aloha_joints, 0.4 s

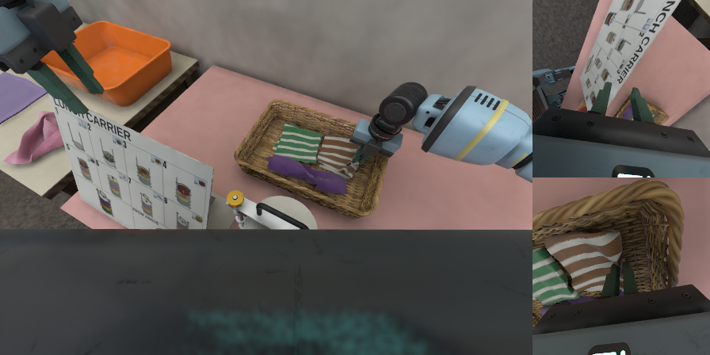R joints 87 48 -82 93 75 -78 71, 513 -277 839, 3 6 -100, -44 -90 -6, 8. L joints 135 57 -92 114 -70 102 -41, 417 276 1142, 0 1 -100, 99 -16 0, 35. Torso joints 456. Base. Head 0 60. Camera 150 0 1355, 50 0 -87, 0 -100 0
[2.363, 0.994, -1.613, 1.982, -1.229, 1.773, -0.712, 0.31, 1.520, 0.845, -1.428, 1.625, 1.312, -1.361, 1.234, 0.07, 0.456, 0.000, 0.000, 0.000, 0.002, 1.048]

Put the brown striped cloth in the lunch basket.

[2.363, 0.994, -1.613, 1.983, -1.229, 1.773, -0.712, 0.31, 1.515, 0.865, -1.425, 1.639, 1.313, -1.359, 1.228, 0.16, 0.456, 0.000, 0.000, 0.000, 0.001, 1.048]
